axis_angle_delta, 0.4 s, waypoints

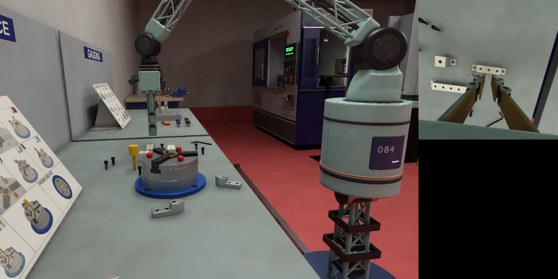R -226 -812 87, 0 0 -100, -100 0 0, 20. Camera 977 -755 307, -96 15 -22, 15 99 -1

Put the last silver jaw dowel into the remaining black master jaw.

position: 5.8 1.5 -2.3; rotation: -0.01 0.01 -1.00 20.0
